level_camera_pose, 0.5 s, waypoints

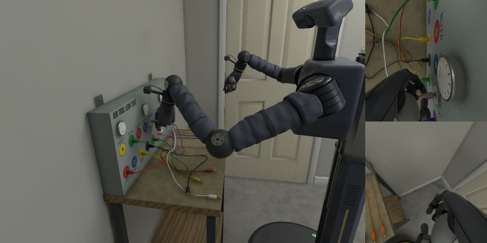R 263 319 1297, -14 85 -50, -40 42 82, 11, tips 17 28 106, 17 66 108, 6 43 74, -10 40 66, -22 39 60. L -138 348 947, -46 50 74, -8 -85 52, 0, tips 13 -38 105, 18 -59 108, 6 -45 63, -10 -44 56, -22 -42 51. Base. Camera 1369, -2 35 94, 100 5 0
R566580574486585450460542582011t500500500i500500500m500500500r500500500l500500500 L465587487454550574492415552000t500500500i500500500m500500500r500500500l500500500 B500500500

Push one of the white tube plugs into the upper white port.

R565580574486585450460542582011 L461586487455550574492415552000t508475482i507527480
